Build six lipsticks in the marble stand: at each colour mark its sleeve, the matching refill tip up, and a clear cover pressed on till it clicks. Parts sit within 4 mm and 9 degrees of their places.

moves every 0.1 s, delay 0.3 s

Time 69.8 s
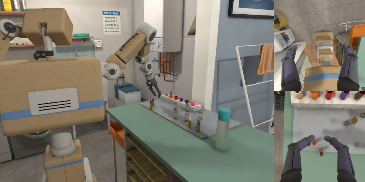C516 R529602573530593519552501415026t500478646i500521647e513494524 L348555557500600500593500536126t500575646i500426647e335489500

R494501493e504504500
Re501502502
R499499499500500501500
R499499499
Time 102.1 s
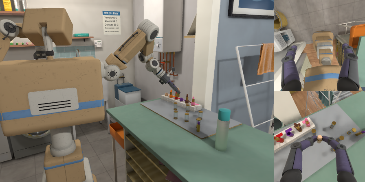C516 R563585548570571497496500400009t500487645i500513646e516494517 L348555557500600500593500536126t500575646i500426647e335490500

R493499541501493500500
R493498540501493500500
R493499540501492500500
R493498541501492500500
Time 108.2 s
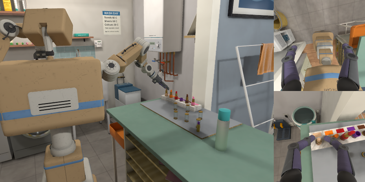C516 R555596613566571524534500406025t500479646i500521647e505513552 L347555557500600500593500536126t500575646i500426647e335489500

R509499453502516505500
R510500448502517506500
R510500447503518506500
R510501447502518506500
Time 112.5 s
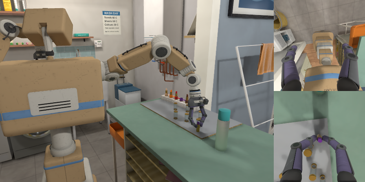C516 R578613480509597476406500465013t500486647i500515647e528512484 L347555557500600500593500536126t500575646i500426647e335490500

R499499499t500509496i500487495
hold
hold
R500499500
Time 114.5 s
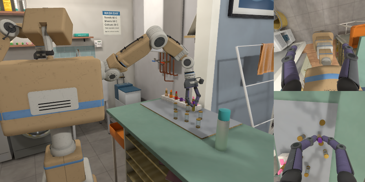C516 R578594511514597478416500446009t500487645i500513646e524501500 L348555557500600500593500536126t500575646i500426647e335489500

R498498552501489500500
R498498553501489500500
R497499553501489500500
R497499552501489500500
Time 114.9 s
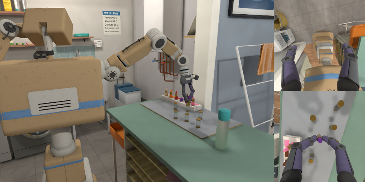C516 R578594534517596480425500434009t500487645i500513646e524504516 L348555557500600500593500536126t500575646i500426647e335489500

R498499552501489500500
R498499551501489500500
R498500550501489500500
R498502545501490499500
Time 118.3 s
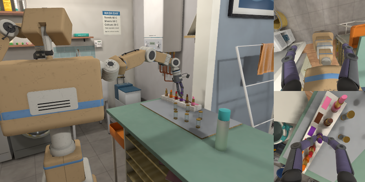C516 R578603581523597487450501413009t500487645i500513645e515527550 L347555557500600500593500536126t500575646i500426647e335489500

hold
hold
R499502497t500516493i500476488
R499499497t500505498i500491497
Rt500499500i500501500
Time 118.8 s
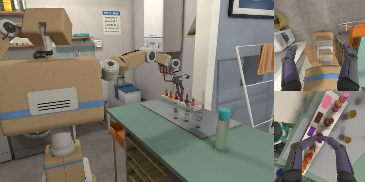C516 R578605580523597487450500413009t500487645i500513645e515528550 L347555557500600500593500536126t500575646i500426647e335489500

Rt500497500i500503500
R498498497t500495500i500504500
R498495498t500498500i500502500
R498490498t500492500i500508500
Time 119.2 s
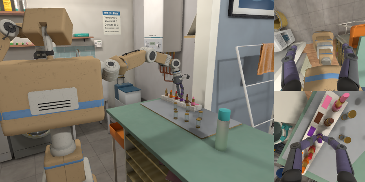C516 R578605580522597487450500413014t500485645i500515646e515527550 L348555557500600500593500536126t500575646i500426647e335489500

R498485497t500493501
R498476497t500494501i500506501
R498470496i500503501
R494472492
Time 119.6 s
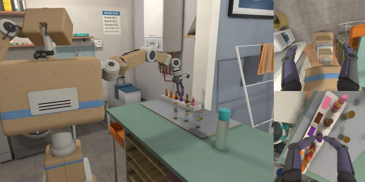C516 R578601580522597487450500413028t500477645i500522646e514525550 L347555557500600500593500536126t500575646i500426647e335489500

R488481484t500499500i500501500
R482495474
R477507465
R476519463
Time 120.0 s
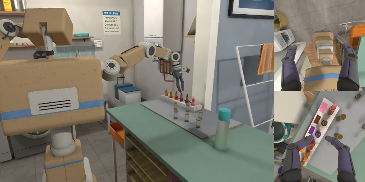C516 R575591578522597488450500413033t500475646i500524647e513516547 L347555557500600500593500536126t500575646i500426647e335489500

R477526466
R482524476
R488515485
R493507492
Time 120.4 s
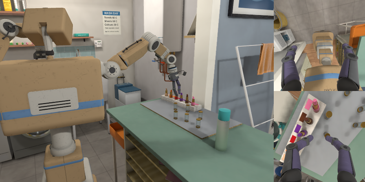C516 R566599563523597488450501413034t500474646i500525647e520507530 L348555557500600500593500536126t500575646i500426647e335489500

hold
R499499498
hold
hold
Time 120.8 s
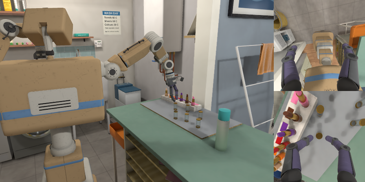C516 R563603560523597487450500413034t500474646i500525647e522507527 L347555557500600500593500536126t500575646i500426647e335489500

hold
R500498499
hold
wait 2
R500507498
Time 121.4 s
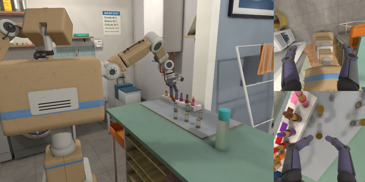C516 R563604560522597487450500413034t500474646i500525647e522507527 L347555557500600500593500536126t500575646i500426647e335489500

R500515498
R499517499
R499513499t500505500i500495500
R499508499
R499504498t500505500i500495500
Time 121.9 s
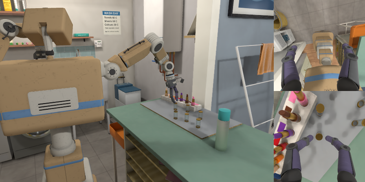C516 R563608560522597487450500413034t500474646i500525647e523511528 L347555557500600500593500536126t500575646i500426647e335489500

Rt500505500i500495500
Rt500505500i500495500
Rt500505500i500495500
Rt500502499i500495498
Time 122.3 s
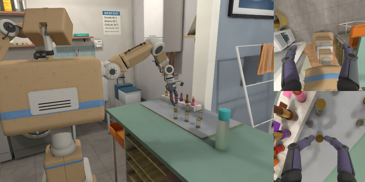C516 R563612560522597487450500413024t500480646i500520647e524513529 L347555557500600500593500536126t500575646i500426647e335489500

Rt500505497i500490496
Rt500508496i500486494
R500499498i500488495
Rt500509497i500488496
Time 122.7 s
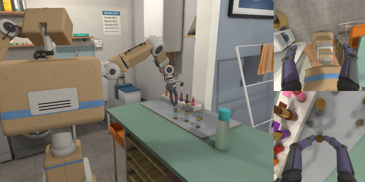C516 R563612560522597487450500413019t500482646i500518647e524512529 L347555557500600500593500536126t500575646i500426647e335489500

R500497499
R502493500
R505486501
R510475504
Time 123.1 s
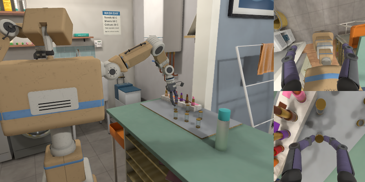C516 R563612560522597487450500413018t500482646i500517646e524513529 L348555557500600500593500536126t500575646i500426647e335489500

R516466506
R520458507
R522456508
R522461509
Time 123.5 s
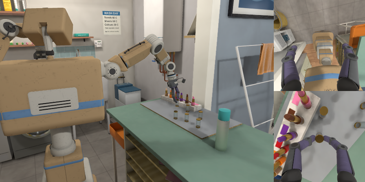C516 R568603562522597487450500413018t500482646i500517646e522510530 L347555557500600500593500536126t500575646i500426647e335489500

R522469509
R521481508
R518492507
R513499504
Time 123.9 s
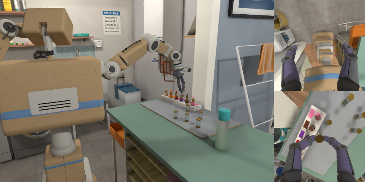C516 R578587567522597487450500413018t500482646i500517646e517510539 L347555557500600500593500536126t500575646i500426647e335489500

R508503501
R503503499
hold
hold
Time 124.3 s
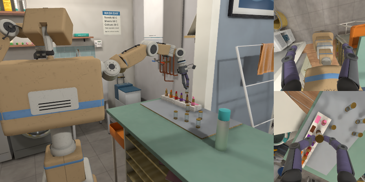C516 R585586569522597487450500413018t500482646i500517646e517518544 L348555557500600500593500536126t500575646i500426647e335489500

hold
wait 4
R498501498
R498505499
R498510498
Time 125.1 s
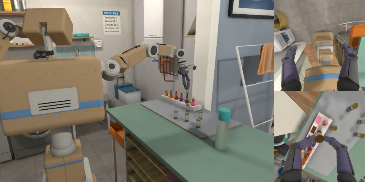C516 R585586569522597487450500413018t500482646i500517646e517518544 L347555557500600500593500536126t500575646i500426647e335489500

R499513498
R499513498
R499511498
R498509498
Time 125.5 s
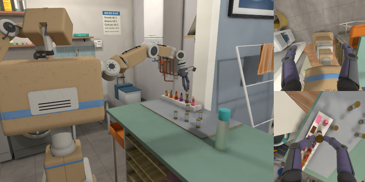C516 R585591570522597487450500413018t500482646i500517646e518520544 L347555557500600500593500536126t500575646i500426647e335489500

R498509497t500506498i500490497
R498507497t500502499i500497499
R499504498t500499500i500501500
Rt500497500i500503500
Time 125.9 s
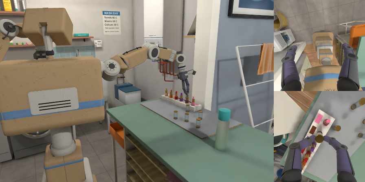C516 R585596569522597487450500413018t500482646i500517646e519522544 L347555557500600500593500536126t500575646i500426647e335489500

Rt500496500i500504500
hold
Rt500498500i500503500
R498497498t500499500
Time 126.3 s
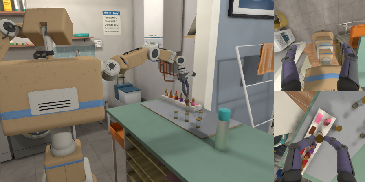C516 R585598570522597487450500413024t500479646i500520647e519523544 L347555557500600500593500536126t500575646i500426647e335489500

R498491498t500499500
R499485497
R498484496
R497486495
R495491491
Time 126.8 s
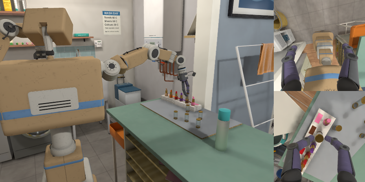C516 R585596570522597487450500413030t500477646i500523647e518521544 L348555557500600500593500536126t500575646i500426647e335489500

R493496486
R493499485
R494500487
R496503493e503504497
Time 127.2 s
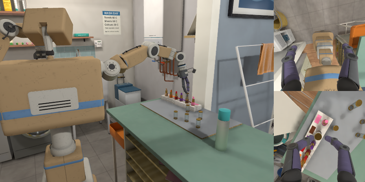C516 R584592567522597487450500413030t500477646i500523647e519516541 L347555557500600500593500536126t500575646i500426647e335489500

R498507497
R500509499
R499510498t500498501
R500512498
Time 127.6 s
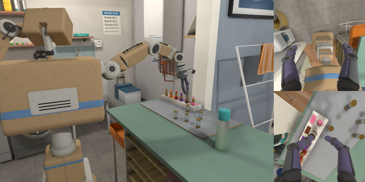C516 R582593564523597488450501413029t500477645i500523647e520515538 L347555557500600500593500536126t500575646i500426647e335490500

R500513498t500495503
R499513497t500494504
Rt500492504
Rt500490505
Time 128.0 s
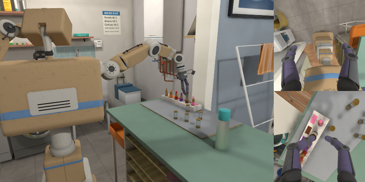C516 R583594565524596489450502413026t500481643i500523647e520516538 L347555557500600500593500536126t500575646i500426647e336490500

Rt500489505
R498512496t500488505
R498507495t500488505
R497501495t500488505
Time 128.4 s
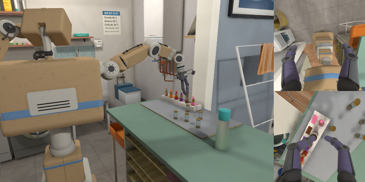C516 R583594565524596489450503413025t500481644i500523647e520516538 L347555557500600500593500536126t500575646i500426647e336490500

R498496496t500489504
R498492495t500490502i500502500
R499492490
R501493484t500502498
